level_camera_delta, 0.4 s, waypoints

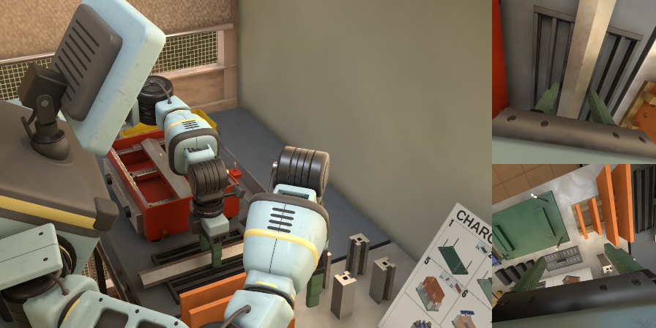R 88 701 776, 0 100 0, -37 0 93, 110. L -77 905 1077, 0 100 0, 45 0 -89, 56. Base. Camera 943, 0 53 85, 100 0 0

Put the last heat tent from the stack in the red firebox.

R500501500 L500500500501499500478 B501500500
